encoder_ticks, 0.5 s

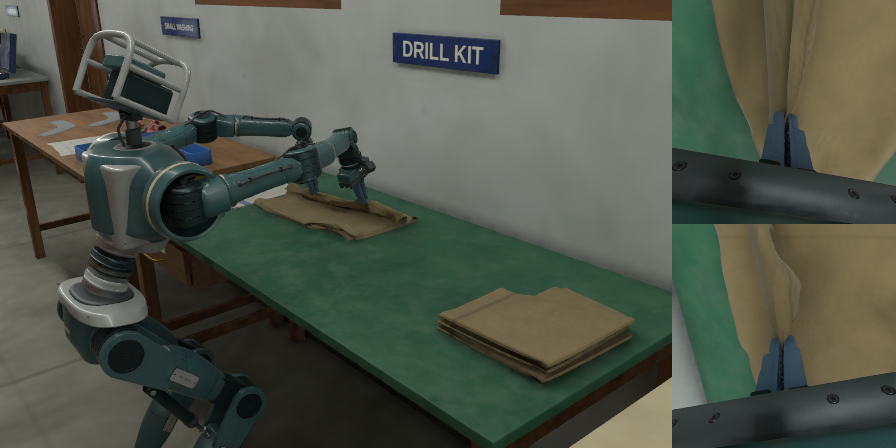R joints 97 5 -101 43 -88 73 -67, 676 -75 866, 31 0 -95, -92 -27 -30, 3. L joints 100 15 -106 54 100 -77 -52, 636 127 857, 16 -1 -99, -99 -2 -16, 3. Torso joints 263. Base. Camera -539 -1602 1519, 55 76 -35, 80 -60 -4
3150,2108,894,2532,1042,2883,1283,3,3183,2219,841,2658,3190,1167,1459,3,263,0,0,2048

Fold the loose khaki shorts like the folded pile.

3148,2097,890,2510,1005,2806,1307,4,3188,2229,840,2670,3147,1223,1484,4,263,0,0,2048
